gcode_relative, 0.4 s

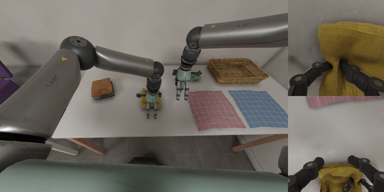R 582 -194 137, 0 0 -100, -100 -4 0, 40, tips 0 -30 145, 23 102 129, 0 28 146, -23 103 129. L 513 -30 22, 4 0 -100, 100 2 4, 9, tips 0 15 144, 23 -94 136, 0 -12 146, -23 -95 136. Base. Camera 130 2 612, 61 3 -79, 4 -100 0

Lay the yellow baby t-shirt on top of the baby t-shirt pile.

T2 G91 G1 X1.5 Y-0.2 Z9.9 A0.0 B0.0 C0.0 S0.0
T2 M100 (thumb) 0.0 -7.7 -2.9
T2 M100 (index) 0.0 9.1 5.4
T2 M100 (middle) 0.0 10.6 -5.2
T2 M100 (ring) 0.0 9.0 5.3
